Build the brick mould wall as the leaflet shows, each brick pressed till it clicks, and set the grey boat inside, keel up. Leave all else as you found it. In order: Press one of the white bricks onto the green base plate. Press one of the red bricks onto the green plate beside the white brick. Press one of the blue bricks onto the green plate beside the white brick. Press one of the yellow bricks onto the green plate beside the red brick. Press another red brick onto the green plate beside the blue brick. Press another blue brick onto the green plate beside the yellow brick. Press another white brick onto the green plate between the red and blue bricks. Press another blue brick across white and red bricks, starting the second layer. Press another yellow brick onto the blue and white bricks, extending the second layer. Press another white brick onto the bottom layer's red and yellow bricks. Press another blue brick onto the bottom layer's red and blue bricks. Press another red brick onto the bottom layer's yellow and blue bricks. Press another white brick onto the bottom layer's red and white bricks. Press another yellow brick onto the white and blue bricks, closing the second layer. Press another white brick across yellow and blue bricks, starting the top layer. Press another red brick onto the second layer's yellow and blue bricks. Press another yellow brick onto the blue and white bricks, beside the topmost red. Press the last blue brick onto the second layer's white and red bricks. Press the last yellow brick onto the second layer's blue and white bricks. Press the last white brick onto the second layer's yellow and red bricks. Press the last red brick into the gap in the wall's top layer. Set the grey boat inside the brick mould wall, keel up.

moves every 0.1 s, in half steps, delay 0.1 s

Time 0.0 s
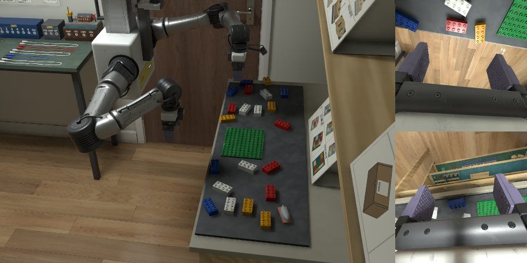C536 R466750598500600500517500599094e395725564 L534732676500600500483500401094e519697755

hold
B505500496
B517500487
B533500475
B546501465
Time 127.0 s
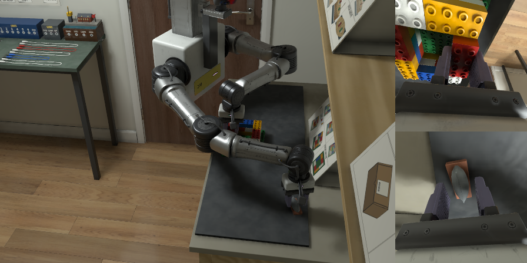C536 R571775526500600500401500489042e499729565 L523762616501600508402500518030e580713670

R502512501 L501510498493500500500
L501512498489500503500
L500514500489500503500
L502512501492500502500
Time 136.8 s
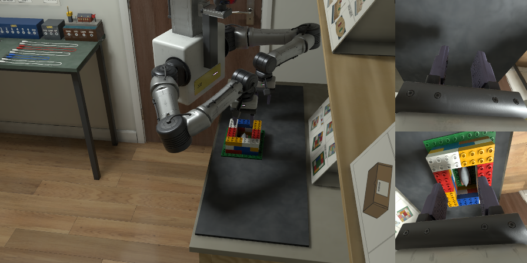C536 R533746603500600501402500518050e469721556 L559759663500600500402500518038e616712722

R494504461
R498504485
hold
R500502500
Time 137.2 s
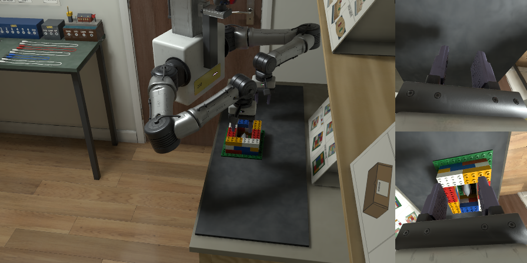C536 R531745593500600501402500518050e462721556 L559759663500600500402500518038e616712722

hold
hold
hold
hold
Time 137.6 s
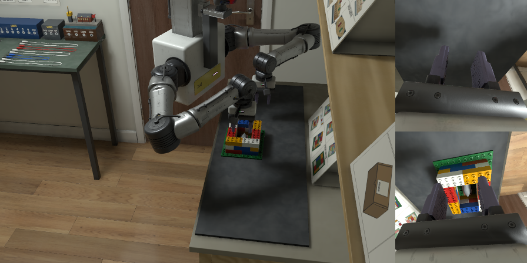C536 R531746593500600500402500518050e461721556 L559759663500600500402500518038e616712722

hold
hold
hold
hold
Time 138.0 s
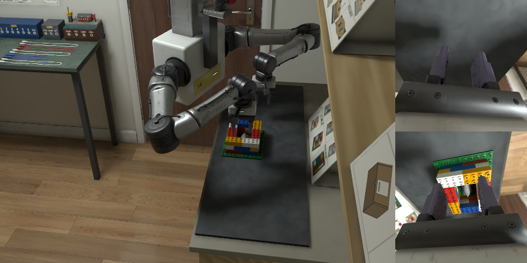C536 R531746593500600500402500518050e461721556 L559759663500600500402500518038e616712722

done
